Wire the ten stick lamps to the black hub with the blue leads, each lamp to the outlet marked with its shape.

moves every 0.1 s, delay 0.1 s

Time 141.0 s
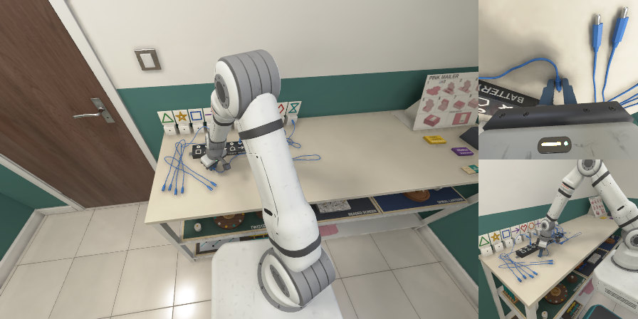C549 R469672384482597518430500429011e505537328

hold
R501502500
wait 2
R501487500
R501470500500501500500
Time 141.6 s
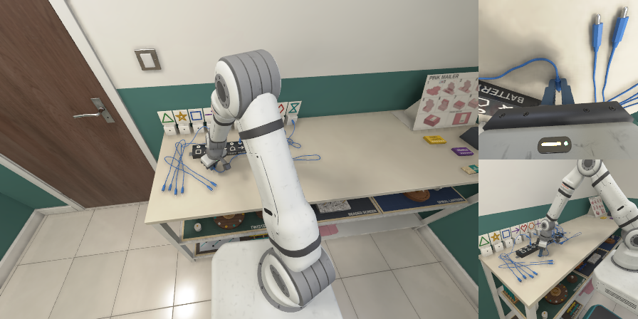C549 R469672384482597518430500429010e505537328

R500449502500503500500
R500439504500506500500
R499435513500509500500
R498438523500512500500
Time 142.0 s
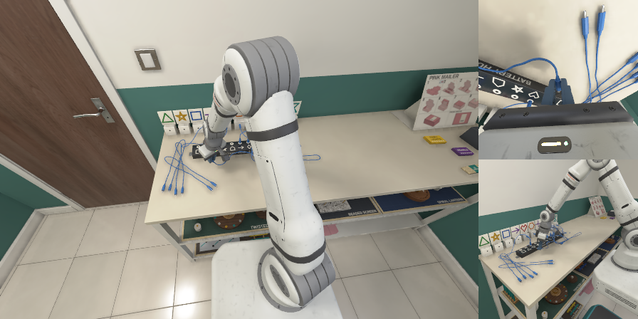C549 R469651385483597519426500433010e512527315

R497450540500515500500
R496465553500517500500
R496486562500518500500
R496502565500518500500
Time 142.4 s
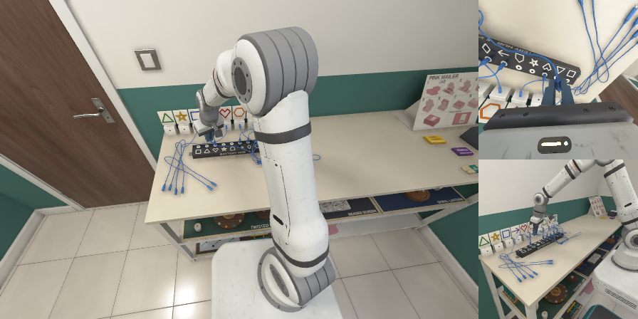C549 R468634399486597521415500447010e513528316

R495520562501517500500
R495534557501517500500
R496549546501515500500
R497557536501514500500
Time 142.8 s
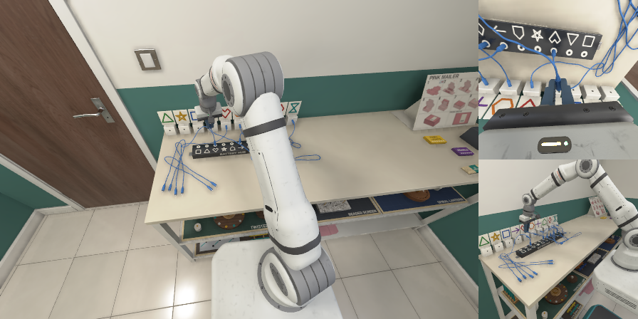C549 R466642426493597524404500472010e505546338

R497557529501511500500
R497548525501508500500
R497530520
R498511515
